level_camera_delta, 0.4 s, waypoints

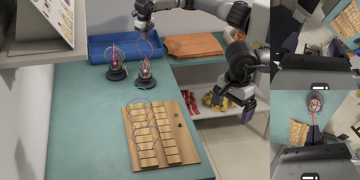R 21 853 1593, 0 100 0, 75 0 67, 1. L 259 648 756, 0 100 0, -60 0 80, 94. Base. Camera 1976, -2 60 80, 100 3 0

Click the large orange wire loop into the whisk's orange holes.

R500577500500501500499 L500500500
